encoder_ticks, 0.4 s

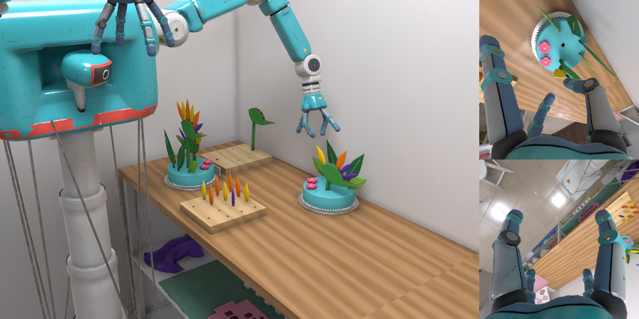R joints 105 18 -50 69 97 -115 -12, 418 21 604, 0 0 -100, 0 100 0, 126, tips 0 -73 123, 72 0 123, 0 72 123, -72 0 123. L joints 1 114 -72 91 -2 23 9, 188 711 236, 29 -1 -96, 1 100 -1, 24, tips 0 19 123, 95 0 110, 0 -19 123, -94 0 111. Torso joints 680. Base. Camera 1278 -329 738, -77 52 -37, 56 83 -1
3244,2247,1476,2837,3150,735,1912,126,0,-73,123,72,0,123,0,72,123,-72,0,123,2064,3342,1229,3078,2022,2308,2153,24,0,19,123,95,0,110,0,-19,123,-94,0,111,680,0,0,2048

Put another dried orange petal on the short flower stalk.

3244,2248,1476,2837,3150,735,1912,126,0,-73,123,72,0,123,0,72,123,-72,0,123,2066,3378,1227,3096,2035,2325,2151,24,0,19,123,95,0,110,0,-19,123,-97,0,108,680,0,0,2048
